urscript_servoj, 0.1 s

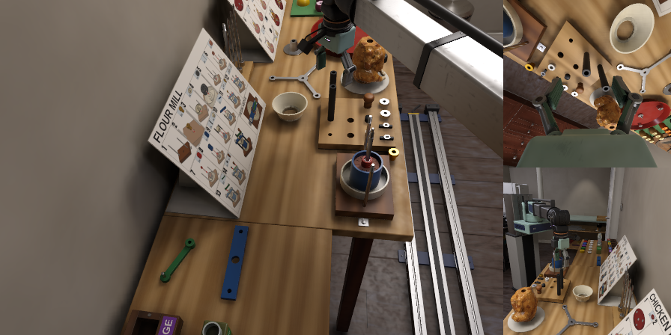R joints 27 92 184 176 0 -91 -102, 783 -369 180, 0 0 -100, 97 -25 0, 82. Torso joints 695. Camera 377 333 779, 48 -44 -76, -76 -64 -11
servoj([0.4656, 1.5976, 0.184, 0.176, -0.0014, -1.5946, -1.7837])
rq_move(36)
set_torso([0.695])

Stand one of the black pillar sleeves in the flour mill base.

servoj([0.4660, 1.5929, 0.184, 0.175, -0.0018, -1.5892, -1.7841])
